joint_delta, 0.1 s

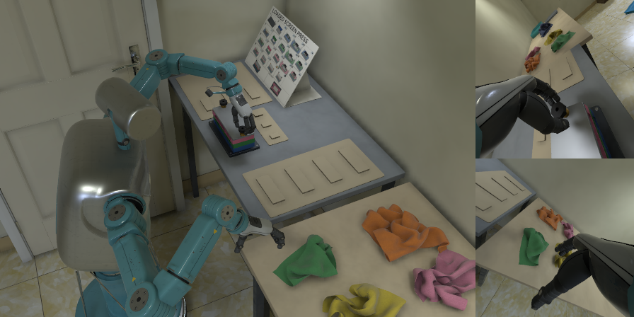R joints 125 84 -77 123 86 -87 39, 474 -370 194, 0 0 -100, 100 0 0, 96, tips 15 -12 123, 21 106 124, 4 106 125. L joints 125 61 -102 100 114 -60 -24, 556 247 113, 0 1 -100, -52 86 1, 40, tips 16 -19 125, 24 -74 125, 7 -75 125. Torso joints 159. Base. Camera 273 -1202 1318, 13 72 -68, 98 -20 -2

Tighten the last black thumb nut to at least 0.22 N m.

R498500498501498502501500 L568521430607309553872501t500501500i500500500m500500500 T501 B500500500
